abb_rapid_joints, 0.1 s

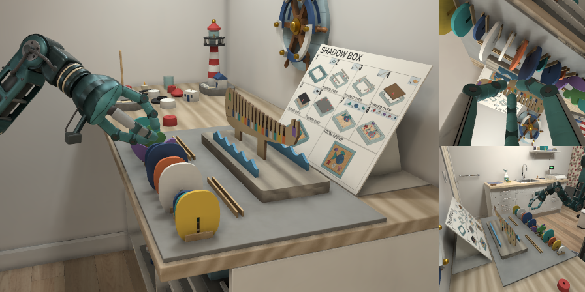R joints -36 0 137 -31 -83 -94, 444 224 146, 52 56 -64, -73 68 1, 21, tips 0 -19 152, 16 9 153, -16 9 153. Torso joints 655. Base. Camera 970 -477 406, -44 84 -32, 89 47 0
MoveAbsJ [-36.0,-0.1,136.6,-31.2,-83.1,-93.6], vmax, fine, tool0;
g_MoveTo 20.5;
Set_thumb [0.0,-19.0,152.2];
Set_index [15.9,9.2,152.6];
Set_middle [-15.9,9.2,152.5];
Set_torso [655.4];
Set_base [0.0,0.0,0.0];

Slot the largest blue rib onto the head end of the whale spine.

MoveAbsJ [-39.0,-1.4,136.4,-33.6,-83.0,-91.1], vmax, fine, tool0;
g_MoveTo 20.4;
Set_thumb [0.0,-19.5,152.4];
Set_index [15.8,9.5,152.6];
Set_middle [-16.6,9.5,152.4];
Set_base [-0.2,0.0,0.0];
